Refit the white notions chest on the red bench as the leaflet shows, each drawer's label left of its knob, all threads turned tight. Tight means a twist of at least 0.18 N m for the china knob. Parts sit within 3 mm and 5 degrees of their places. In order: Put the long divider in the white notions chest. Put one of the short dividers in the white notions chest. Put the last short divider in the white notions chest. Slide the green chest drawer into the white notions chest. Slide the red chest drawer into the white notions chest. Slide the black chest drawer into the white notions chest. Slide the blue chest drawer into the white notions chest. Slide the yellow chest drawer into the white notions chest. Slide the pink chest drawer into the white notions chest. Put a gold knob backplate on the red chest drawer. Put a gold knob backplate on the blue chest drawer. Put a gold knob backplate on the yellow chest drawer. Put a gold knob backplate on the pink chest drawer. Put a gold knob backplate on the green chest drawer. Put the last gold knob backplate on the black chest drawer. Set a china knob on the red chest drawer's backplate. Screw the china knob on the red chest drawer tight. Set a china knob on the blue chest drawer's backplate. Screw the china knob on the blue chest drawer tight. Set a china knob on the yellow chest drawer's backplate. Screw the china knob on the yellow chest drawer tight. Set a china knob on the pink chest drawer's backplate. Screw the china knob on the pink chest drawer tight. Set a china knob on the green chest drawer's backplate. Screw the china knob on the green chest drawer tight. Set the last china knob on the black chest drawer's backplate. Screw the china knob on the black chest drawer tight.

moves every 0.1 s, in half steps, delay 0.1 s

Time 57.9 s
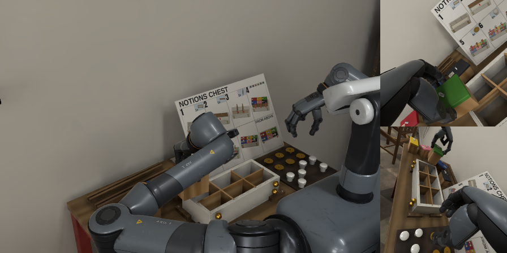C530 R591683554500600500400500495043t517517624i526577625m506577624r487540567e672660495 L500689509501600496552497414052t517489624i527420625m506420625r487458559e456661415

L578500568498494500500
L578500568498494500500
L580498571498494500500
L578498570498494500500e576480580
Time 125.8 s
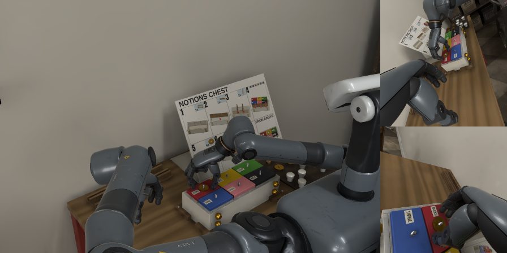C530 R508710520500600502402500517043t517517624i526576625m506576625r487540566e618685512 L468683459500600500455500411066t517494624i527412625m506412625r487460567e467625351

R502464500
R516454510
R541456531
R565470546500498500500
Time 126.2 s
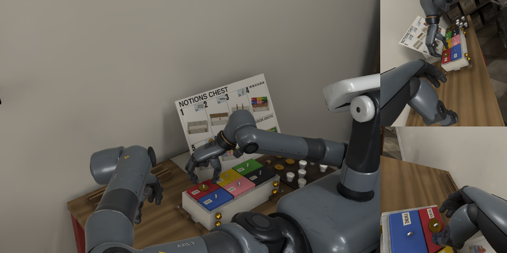C530 R509704521500600502402500518043t517517624i526576625m506576625r487540566e619682514 L468683459500600500455500411066t517494624i527412625m506412625r487460567e467625351

R578488558
R582498561500498498500
R582500563
R582500563
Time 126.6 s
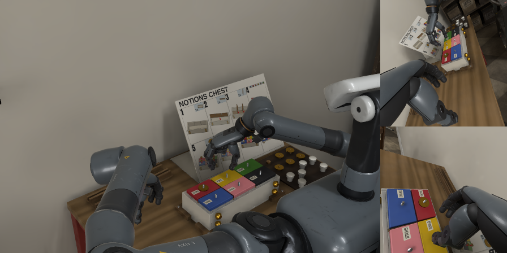C530 R525700532500600502401500516043t517517624i526576625m506576625r487540566e633679513 L469683459500600500455500411066t517494624i527412625m506412625r487460567e467625351

R582500561e566476486
R584502561
R582502563
R582500563500498498500
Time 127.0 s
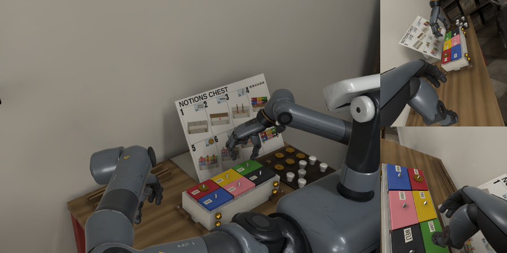C530 R544700546501600502401500516043t517517624i526576625m506576625r487540566e648674510 L468683459500600500455500411066t517494624i527412625m506412625r487460567e467625351

R582500561
R582502561
R584502563
R580508561
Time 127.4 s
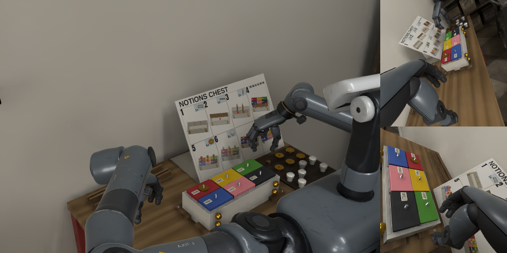C530 R563700559501600502401501515043t517517624i526576625m506576625r487540566e657670506 L468683459500600500455500411066t517494624i527412625m506412625r487460567e467625351

R576520558
R557542544
R527572523
R508582506
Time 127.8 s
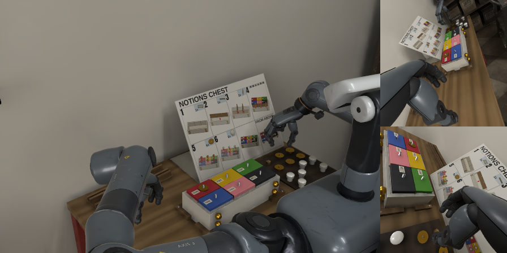C530 R579704570501600501401501515043t517517624i526576625m506576625r487540566e661670503 L468683459500600500455500411066t517494624i527412625m506412625r487460567e467625351

R500568500e500518494
R500542500
R500518500
hold
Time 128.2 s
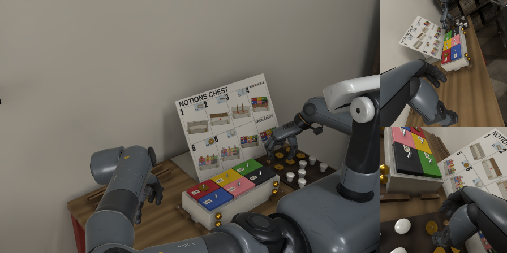C530 R580719571502600501401502515043t517517624i526576625m506576625r487540566e660674502 L468683459500600500455500411066t517494624i527412625m506412625r487460567e467625351

hold
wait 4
R498498500
hold
hold
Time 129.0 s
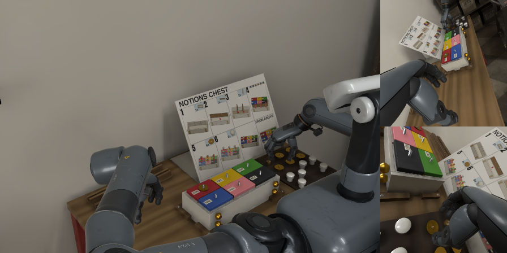C530 R580719571502600502401502515043t517517624i526576625m506576625r487540566e660675502 L468683459500600500455500411066t517494624i527412625m506412625r487460567e467625351

hold
R502522498
R502544498
R500550500
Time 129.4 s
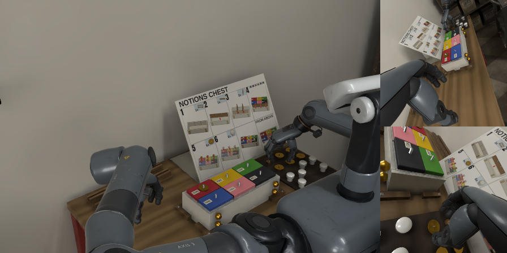C530 R580723571502600501401502515043t517517624i526576625m506576625r487540566e660675502 L468683459500600500455500411066t517494624i527412625m506412625r487460567e467625351

R500540500
R500524500
hold
hold
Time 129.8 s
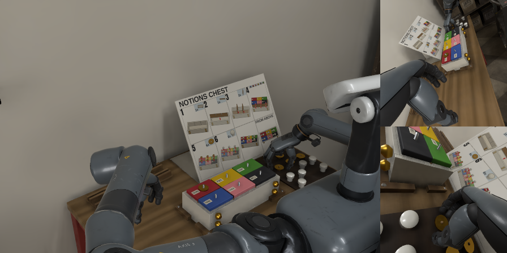C530 R580730571502600502401502515043t517517624i526576625m506576625r487540566e659679501 L468683459500600500455500411066t517494624i527412625m506412625r487460567e467625351

hold
Rt500503500i500497500m500497500
Rt500505500i500495500m500495500
R502500500500498502500t500505500m500495500
Rt500505500i500495500m500495500
R500500500500500500500t500505500i500495500m500495500
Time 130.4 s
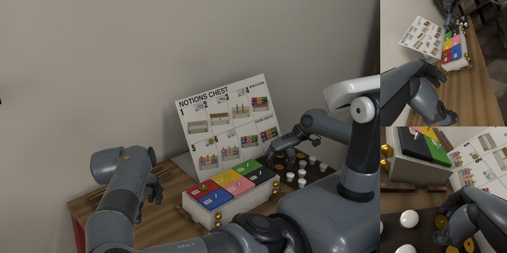C530 R580730571502600502401502514035t517520624i526572625m506572625r487540566e659679501 L468683459500600500455500411066t517494624i527412625m506412625r487460567e467625351

Rt500505500i500495500m500495500
Rt500505500i500495500m500495500
Rt500501500i500499500m500494500
R500502500t500504499i500499499m500498499
